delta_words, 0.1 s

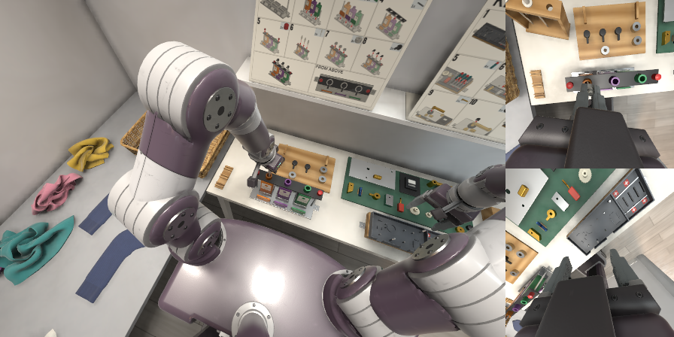R 524 611 195, 0 100 1, 59 1 -80, 74. L 59 604 368, 21 94 27, 81 -1 -59, 10. Base. Camera 826, 0 86 51, 100 0 0

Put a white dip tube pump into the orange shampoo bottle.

R right 0 L down 25 tipaway 0 close 10 B500500500
